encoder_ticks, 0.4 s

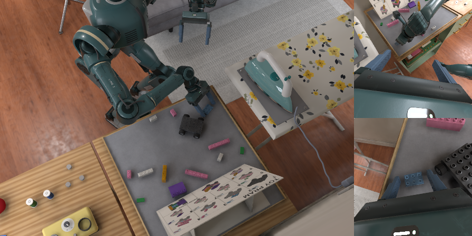R joints 81 32 -90 106 -140 82 85, 553 -108 30, 65 -8 -76, -11 -99 0, 70. L joints 56 35 -27 134 -99 89 -4, 375 57 215, 33 -70 -63, -94 -22 -25, 110. Torso joints 237. Base. Camera 779 -800 1391, -21 38 -90, 86 51 1
2964,2411,1019,3257,457,2983,3016,70,2687,2447,1740,3572,918,3065,1998,110,237,0,0,2048

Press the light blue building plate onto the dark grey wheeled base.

2964,2411,1019,3258,457,2984,3017,20,2687,2447,1740,3572,918,3065,1998,110,237,0,0,2048
